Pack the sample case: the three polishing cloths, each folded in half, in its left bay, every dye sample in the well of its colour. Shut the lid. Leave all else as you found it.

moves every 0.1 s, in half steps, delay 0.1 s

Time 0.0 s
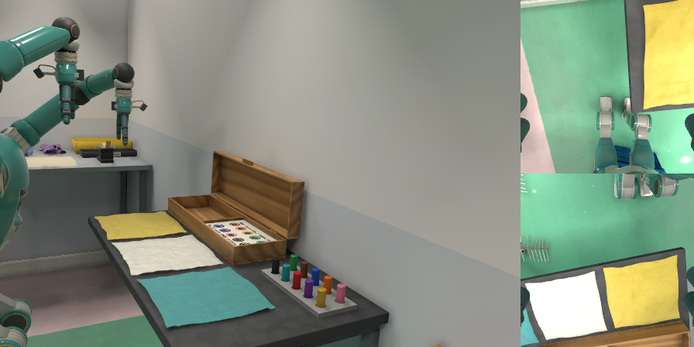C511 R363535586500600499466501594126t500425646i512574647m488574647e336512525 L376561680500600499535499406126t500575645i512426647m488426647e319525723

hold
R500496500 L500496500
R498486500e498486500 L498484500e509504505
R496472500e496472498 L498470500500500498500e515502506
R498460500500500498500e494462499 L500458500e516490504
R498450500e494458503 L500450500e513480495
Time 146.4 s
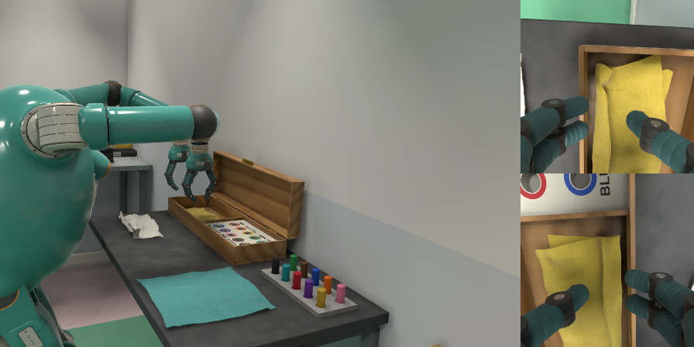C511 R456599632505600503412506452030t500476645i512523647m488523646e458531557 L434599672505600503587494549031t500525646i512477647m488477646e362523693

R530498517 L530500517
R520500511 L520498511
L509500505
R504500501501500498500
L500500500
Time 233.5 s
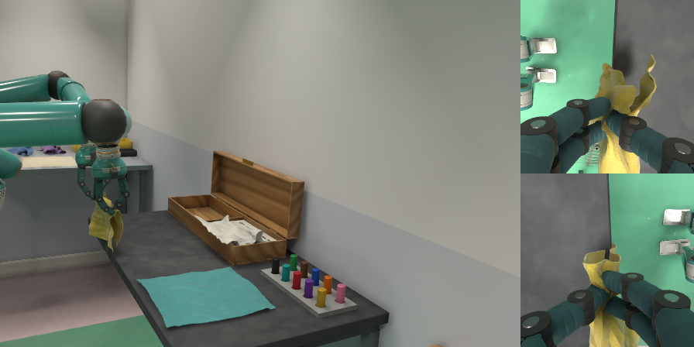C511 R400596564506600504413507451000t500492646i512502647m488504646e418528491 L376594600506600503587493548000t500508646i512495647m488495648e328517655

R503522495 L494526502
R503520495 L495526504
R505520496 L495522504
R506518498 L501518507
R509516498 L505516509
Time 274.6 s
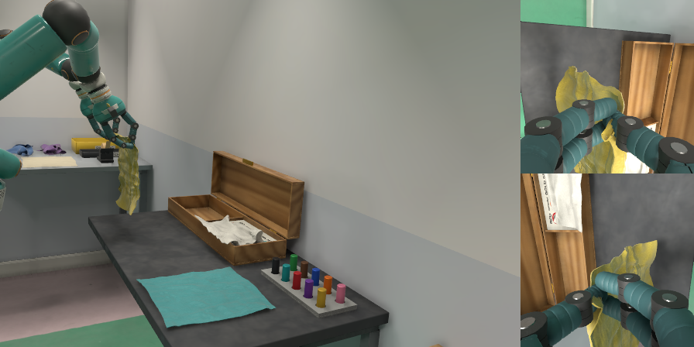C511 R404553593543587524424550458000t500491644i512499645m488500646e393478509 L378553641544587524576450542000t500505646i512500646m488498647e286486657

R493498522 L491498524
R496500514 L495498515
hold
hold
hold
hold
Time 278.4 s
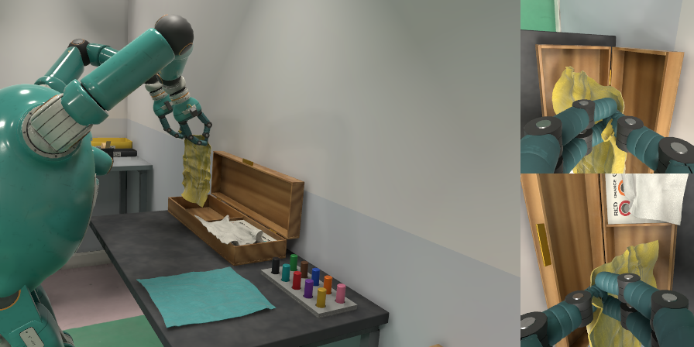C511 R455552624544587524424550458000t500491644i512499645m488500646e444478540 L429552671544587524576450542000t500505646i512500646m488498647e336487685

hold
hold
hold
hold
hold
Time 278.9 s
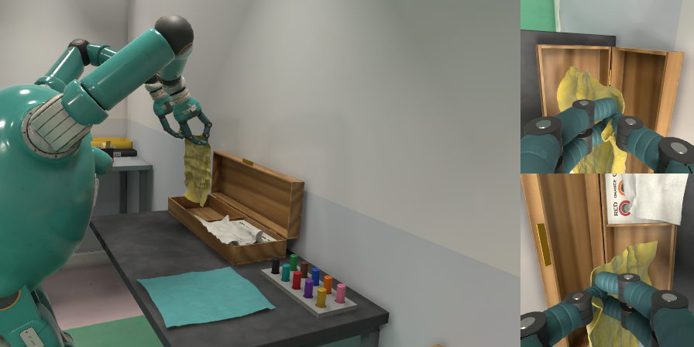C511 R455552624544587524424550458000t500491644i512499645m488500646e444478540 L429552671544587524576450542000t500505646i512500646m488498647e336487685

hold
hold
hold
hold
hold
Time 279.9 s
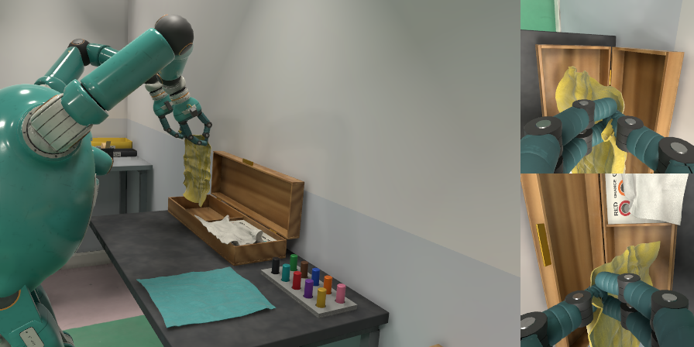C511 R455552624544587524424550458000t500491644i512499645m488500646e444478540 L429552671544587524576450542000t500505646i512500646m488498647e336487685

hold
hold
hold
hold
hold
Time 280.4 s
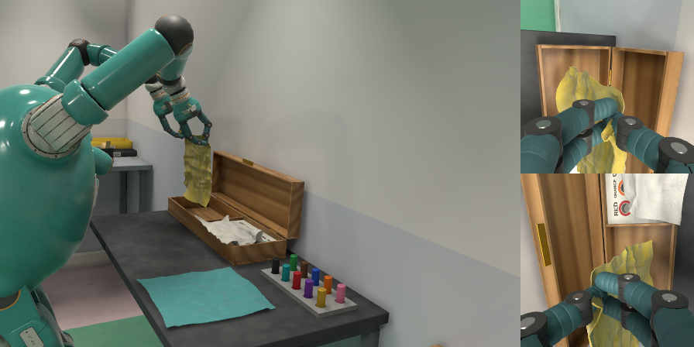C511 R455552624544587524424550458000t500491644i512499645m488500646e444478540 L429552671544587524576450542000t500505646i512500646m488498647e336487685

hold
hold
hold
hold
hold
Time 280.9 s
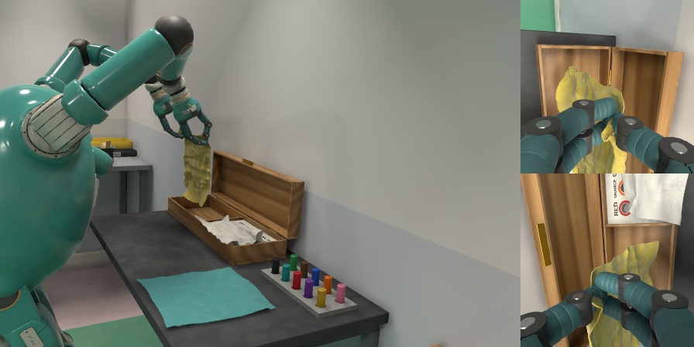C511 R455552624544587524424550458000t500491644i512499645m488500646e444478540 L429552671544587524576450542000t500505646i512500646m488498647e336487685

hold
hold
hold
hold
hold
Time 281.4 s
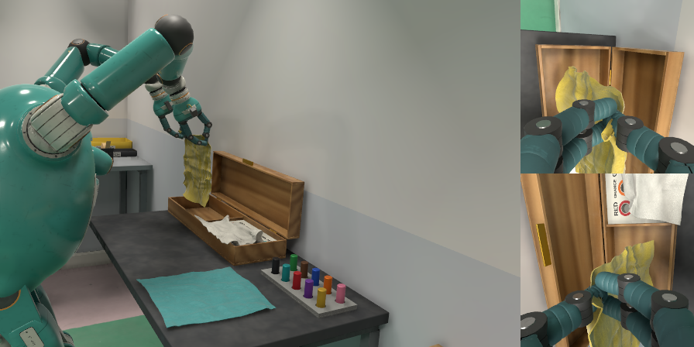C511 R455552624544587524424550458000t500491644i512499645m488500646e444478540 L429552671544587524576450542000t500505646i512500646m488498647e336487685

hold
hold
hold
hold
hold
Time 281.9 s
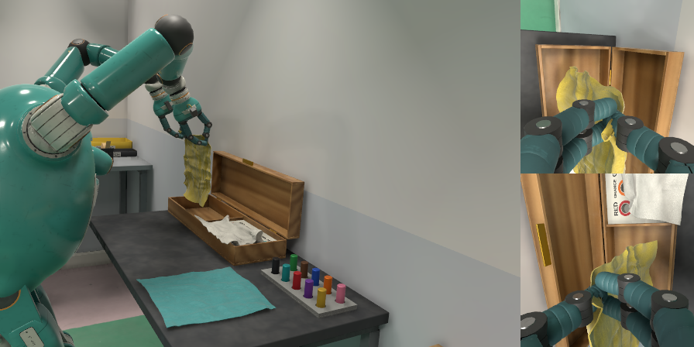C511 R455552624544587524424550458000t500491644i512499645m488500646e444478540 L429552671544587524576450542000t500505646i512500646m488498647e336487685

hold
R505500503 L505500503
R511500506 L511500506
R521502511 L518502511
R527502516498500501500 L523504514498500501500
R533504519 L530506519
R537506521500500503500 L534506521500500503500
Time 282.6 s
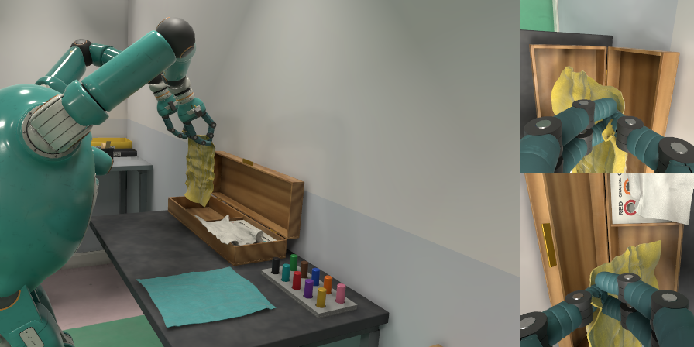C511 R459553626543587523424549458000t500491644i512499645m488500646e445481542 L433553674543587523576451542000t500505646i512500646m488498647e340487685

R537508521 L534508521500500503500
R534510521 L531510518
R531512518499500501500 L527512516499500501500
R527514516 L525512516
R526516514500500503500 L523518514499500501500
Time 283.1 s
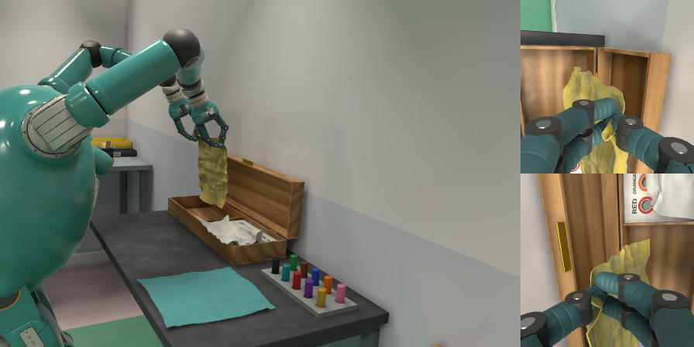C511 R469555632541588523423547458000t500491644i512499645m488500646e448487546 L441555679541588523577453542000t500505646i512500646m488498647e348489684

R525522513498500504500 L521524511498500504500e526504496
R522530513498500504500 L519530510498500504500e529502493
R521534511498500504500 L518532508498498504500e526510499
R516532510 L515532508e524512500
R511534506499500501500 L509532508497500503500e515512502
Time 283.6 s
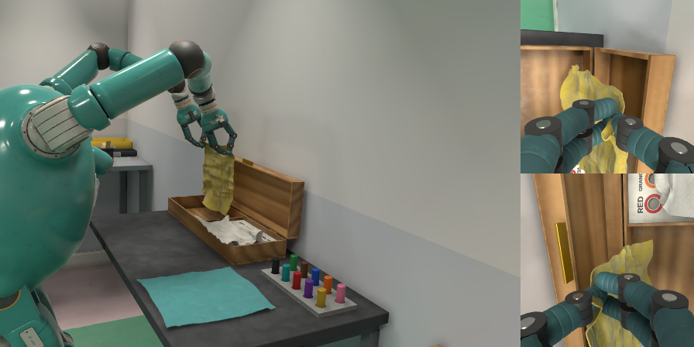C511 R475563635538590521421544457000t500491644i512499645m488500646e450494550 L447563681538590522579456544000t500505646i512500646m488498647e355491684

R508520503499500501500 L507520505
R504520502 L503516500500500503500
L500506500
L500502500500500500500
Li500518490
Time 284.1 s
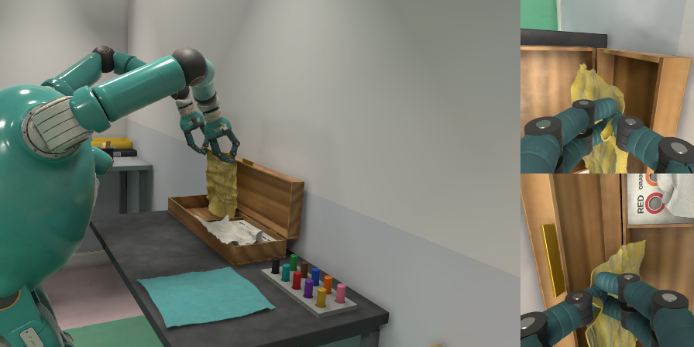C511 R476567636537591520421542456000t500491644i512499645m488500646e451496552 L448567682537591521579458544000t500505646i512500646m488498647e357492684

hold
hold
hold
hold
hold
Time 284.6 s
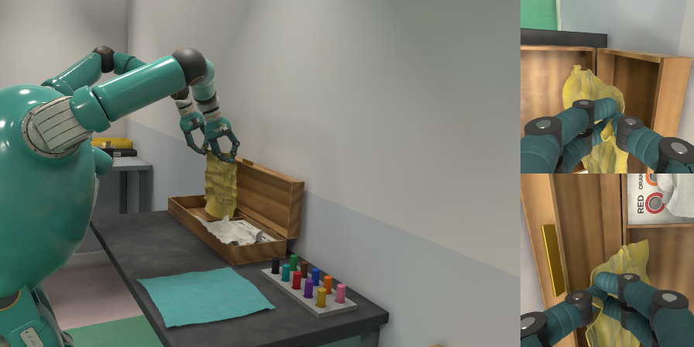C511 R476567636537591520421543456000t500491644i512499645m488500646e451496552 L448567682537590521579457544000t500505646i512500646m488498647e357492684

hold
hold
hold
hold
hold
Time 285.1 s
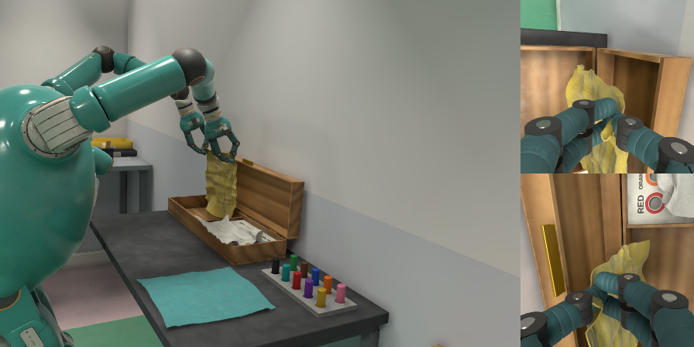C511 R476567636537591520421543456000t500491644i512499645m488500646e451496552 L448567682537590521579457544000t500505646i512500646m488498647e357492684

hold
hold
hold
hold
hold
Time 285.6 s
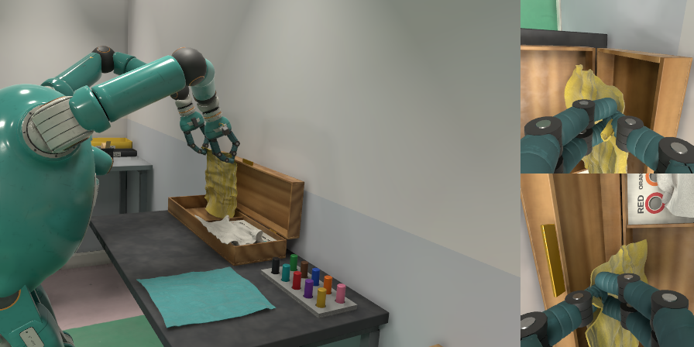C511 R476567636537591520421543456000t500491644i512499645m488500646e451496552 L448567682537590521579457544000t500505646i512500646m488498647e357492684

hold
hold
hold
hold
hold
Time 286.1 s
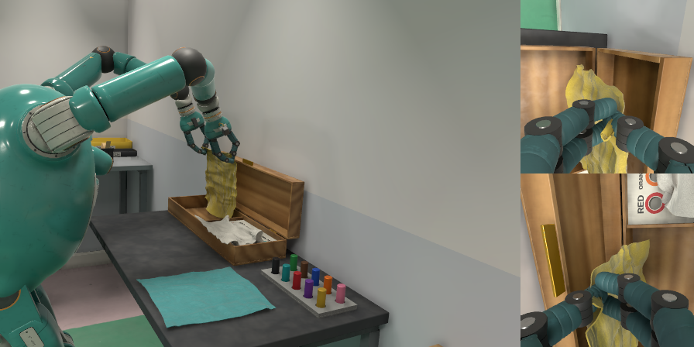C511 R476567636537591520421543456000t500491644i512499645m488500646e451496552 L448567682537590521579457544000t500505646i512500646m488498647e357492684

hold
hold
hold
hold
hold
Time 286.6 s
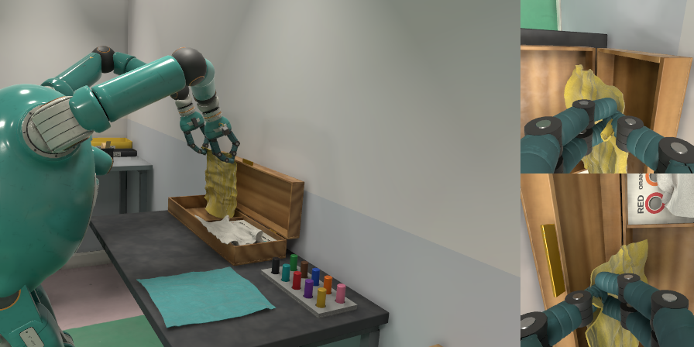C511 R476567636537591520421543456000t500491644i512499645m488500646e451496552 L448567682537590521579457544000t500505646i512500646m488498647e357492684

hold
hold
hold
R504502502 L503502503
R508504503 L505504503
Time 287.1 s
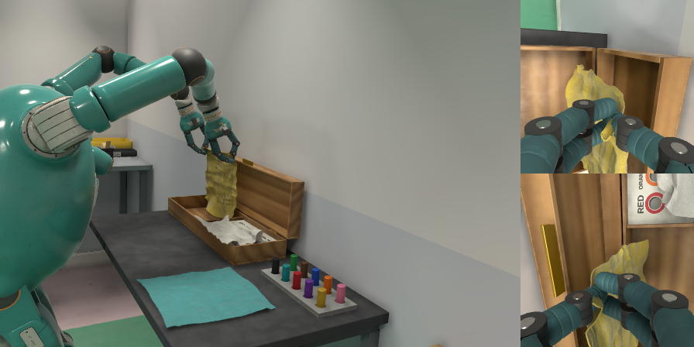C511 R476567636537590520421543456000t500491644i512499645m488500646e451496552 L448567682537590521579457544000t500505646i512500646m488498647e357492684

R511508506 L510508505
R512510505 L511510506
R511514504 L508512503
R505516503 L503516500
R497518500 L496518498
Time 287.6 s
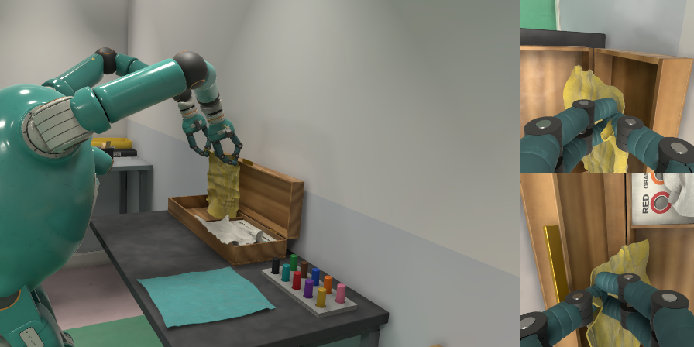C511 R479570637537591520421542456000t500491644i512499645m488500646e452499553 L450570683537590521579457544000t500505646i512500646m488498647e359494684

R492520497 L489518496
R489520494 L486516493499500501500
R488516492500500503500 L485514492
R485514489 L485512492498500501500
R484512490500500503500 L484512490500500503500
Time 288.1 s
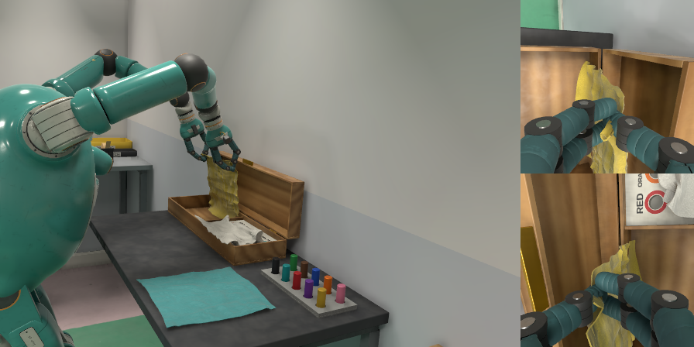C511 R476575636536591520420542456000t500491644i512499645m488500646e452500552 L447574682537591520580458544000t500505646i512500646m488498647e358494685

R482510489498500501500 L482512489498500504500
R482510489499500501500 L481510490
R479510489497500503500 L481510490499500501500
R479510489e497492497 L481510490499500501500
R479510489500500503500e497490497 L482510492498500504500e496496501
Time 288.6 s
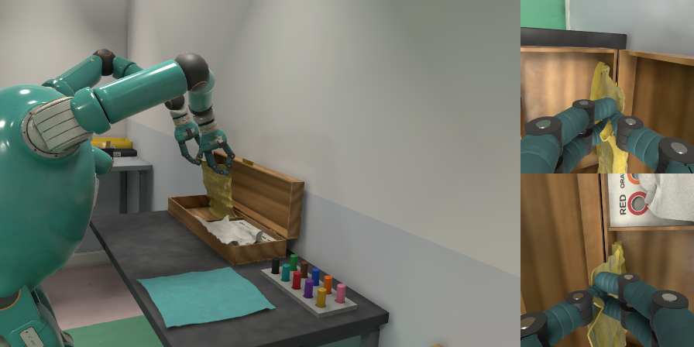C511 R471578633535592519420540455000t500491644i512498645m488500646e452498552 L442577679535592519580460544000t500505646i512500646m488498647e356495686

R481512490500500503500 L482512492e496494498
R482512489 L484512490
R482514489497500503500 L485514492499500501500
R484516490 L485518492498500504500
R485516492498500504500 L486516493498500504500
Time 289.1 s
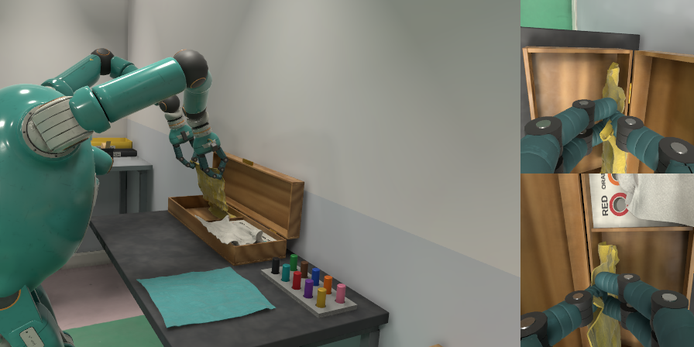C511 R466581630533593518419538455000t500491644i512498645m488500646e452498551 L438581677533593518581462545000t500505646i512500646m488498647e355495686

R488516492 L486516493
R488518492500500503500 L486516493499500501500
R488516492498500501500 L489514494497500503500
R490512495497500503500 L492514497
R495510497 L495510497
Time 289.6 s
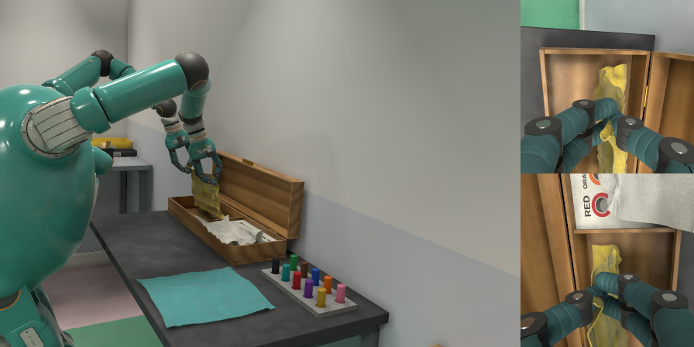C511 R462586628531593517418535455000t500491644i512498645m488500646e453499551 L435585675531594516582465545000t500505646i512500646m488498647e354496687

R496508498 L496506498
L497502500
hold
hold
hold
R497502497 L497504497
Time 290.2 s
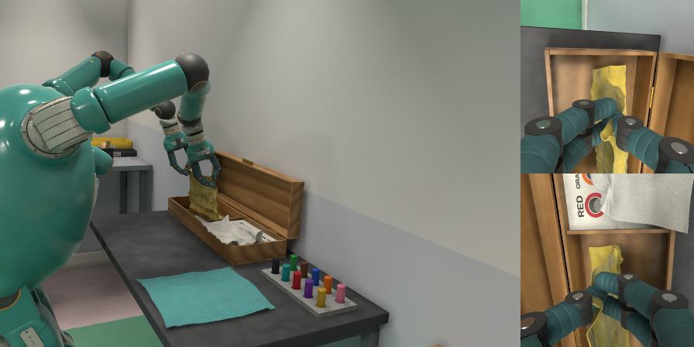C511 R462587628530594517418534454000t500491644i512498645m488500646e453499552 L434586674531594516582465545000t500505646i512500646m488498647e354496687

R493506495 L493506495500500503500
R488510492499500501500 L486510493
R484514490 L484514490
R482518489500500503500 L481518490499500501500
R479522489500500503500 L481520490
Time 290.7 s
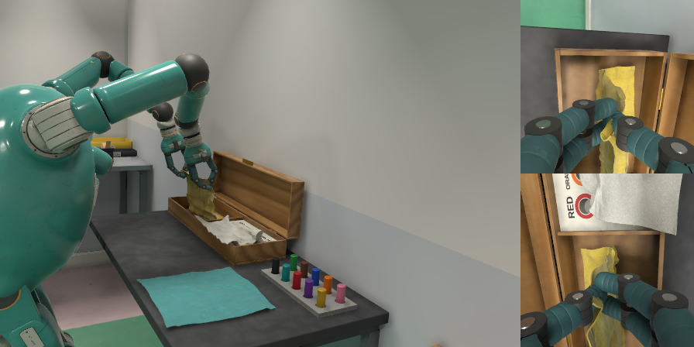C511 R458590626529594516418533454000t500491644i512498645m488500646e453499552 L430589672529594516583467545000t500505646i512500646m488498647e354497688

R482524489 L481522490498500504500
R482524489497500503500 L481524490
R485522492 L485524492e499518508
R488520492 L486522493e496522511
R490516495 L490516495
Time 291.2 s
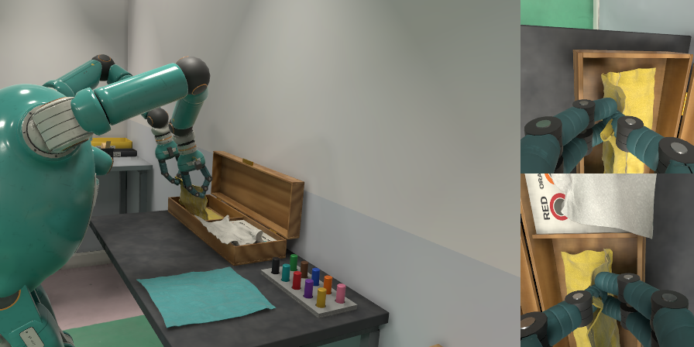C511 R453596623527595515417531454000t500491644i512498645m488500646e453502553 L426596670527595515583469545000t500505646i512500646m488498647e353501689

R495510497 L496508498
L497504500
hold
hold
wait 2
R504500502 L504500502
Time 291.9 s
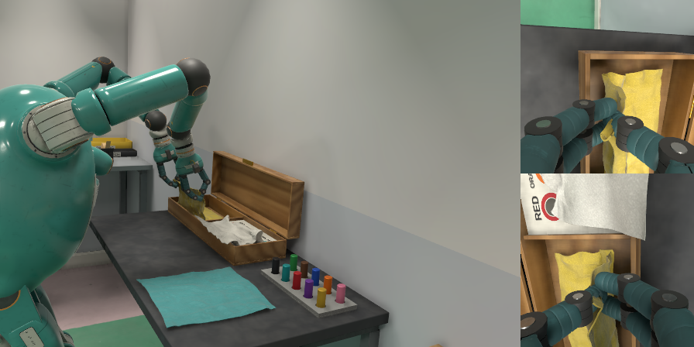C511 R453598623528595515417531454000t500491644i512498645m488500646e453502553 L425597670528595515583469545000t500505646i512500646m488498647e353501690

R510502505 L510502505
R515502508 L516502510
R520504514 L520504514
R525506516 L525506516
R529508517 L529508517
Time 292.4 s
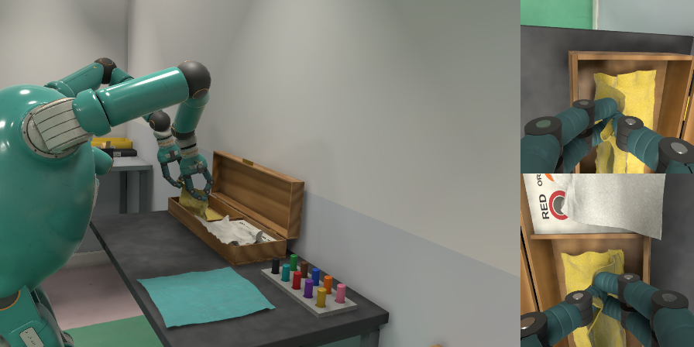C511 R457599626527595515417531454000t500491644i512498645m488500646e454505554 L430598672527595515583469545000t500505646i512500646m488498647e356502689

R529510517 L530510519
R529512517501500499500 L529512517
R527516516 L527516516500500497500
R526520514503500497500 L526522514e520508496
R525526516 L526526514502500496500
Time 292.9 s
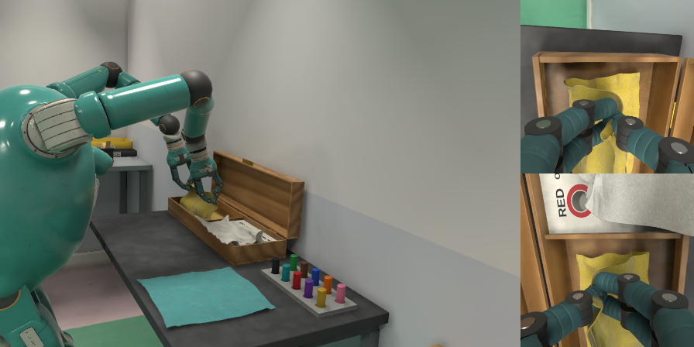C511 R465603630528595516417532454000t500491644i512498645m488500646e455510556 L437602677528595515583468545000t500505646i512500646m488498647e362506689

R525526516503500497500 L526526514
R522528513 L522528513503498497500
R522524513502500496500 L522526513502500496500
R522526513 L521526511502500496500
R519528513502500496500 L521526511
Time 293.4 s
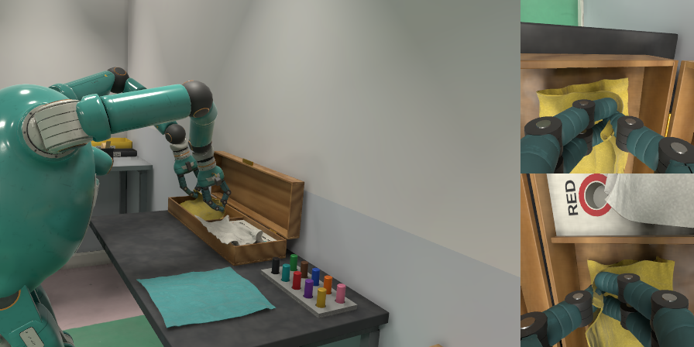C511 R471609634531594517418535454000t500491644i512498645m488500646e455517559 L444609681531593517582464545000t500505646i512500646m488498647e367511688

R516526510 L518526508500500497500
R514522507503500497500 L514522507502500496500
R510516505 L510516505
R504510502501500499500 L507510505
R503504500
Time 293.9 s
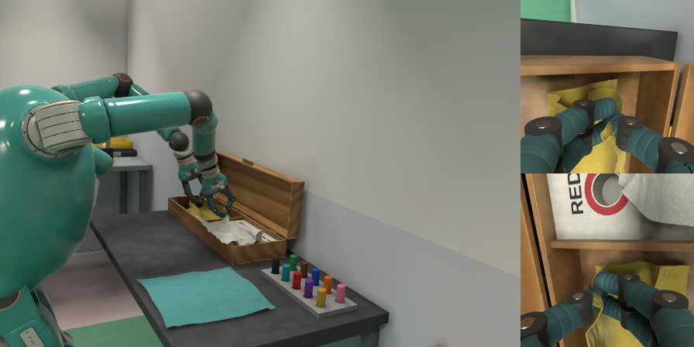C511 R474615636533593519419537455000t500491644i512498645m488500646e455522561 L447614683533593518581462545000t500505646i512500646m488498647e371515687

Re495496507 L500502500
hold
hold
R500502500
hold
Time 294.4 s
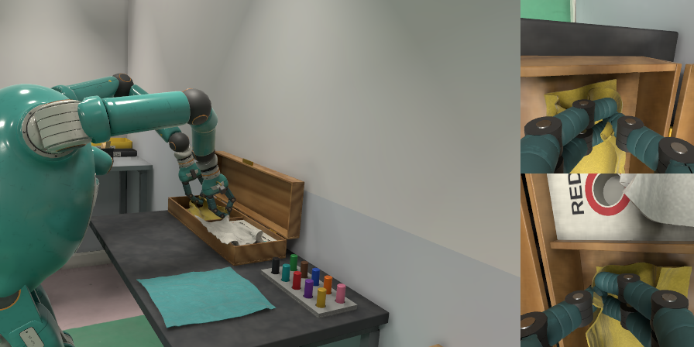C511 R474615636533593519419538455000t500491644i512498645m488500646e454521561 L447614683533593518581462545000t500505646i512500646m488498647e371515687

hold
R499496499 L499496499
R499492499499500501500 L497492500499500501500
R497484500498500504500 L497486500498500504500
R496480498497500505500 L496480498497500505500
R493474495495500507500 L493474495495500507500
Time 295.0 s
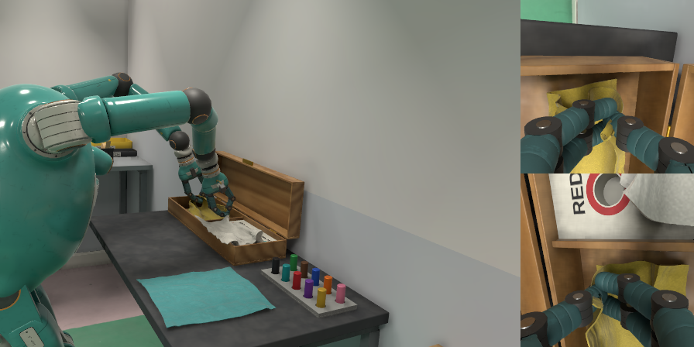C511 R474613636531593518418536455000t500491644i512498645m488500646e454520561 L447612682531593517582464545000t500505646i512500646m488498647e370513687

R490472495495500507500 L490472495497500508500
R489470494494500508500 L490472495497500508500
R489472494495500510500 L489474494495500510500
R489472494497500508500 L489472494495500510500
R486474493497500508500 L488472495497500508500e493482498
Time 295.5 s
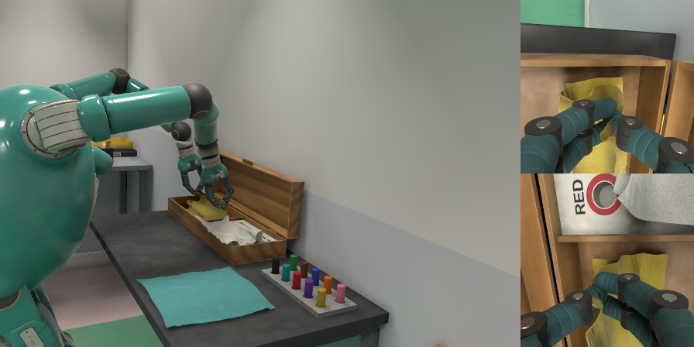C511 R471605634524596514416528453000t500491644i512498645m488500646e455516558 L444605681524596513584472546000t500505646i512500646m488498647e368509687

R485472492495500507500 L485472492495500507500e492480497
R485472489494500508500 L484472490495500507500
R485468492497500508500 L484470490497500508500
R482478489495500510500 L481478490495500510500
R479480489495500507500 L481478490497500508500
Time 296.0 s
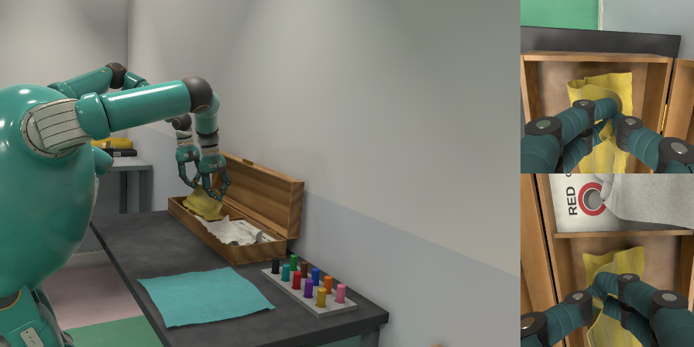C511 R467598631517598510414520452000t500491644i512498645m488500646e455512556 L439597678517598510586480547000t500505646i512500646m488498647e365505687

R479482489495500507500 L478482490497500508500
R478490487495500507500 L477490489495500507500
R477496486495500507500 L477496489497500505500
R474500486497500505500 L474500486497500505500
R474500486498500504500 L473502484497500505500
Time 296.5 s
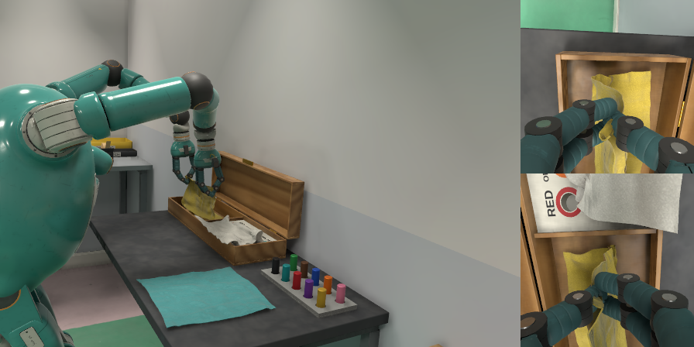C511 R460595628511599506413512452000t500491644i512498645m488500646e456510554 L433594675512599506587487548000t500505646i512500646m488498647e361503688

R473502484497500505500 L471500485497500505500
R474502486497500505500 L472500487497500505500
R478508487497500505500 L477506489498500504500
R479514489 L481514490498500504500
R484518490498500504500 L485518492498500504500
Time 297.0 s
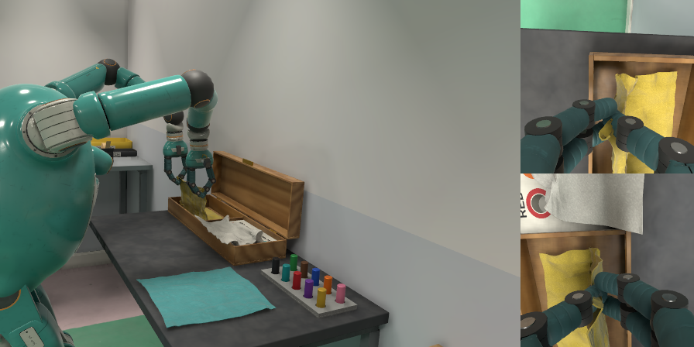C511 R454596624507600504413508451000t500491644i512498645m488500646e456510553 L426595671508600504587491548000t500505646i512500646m488498647e359503689

R488518492 L488520492498500504500
R493516495499502501500 L490516495
R495512497499502501500 L495510497499500501500
R496506498499500501500 L497504500
L500502500
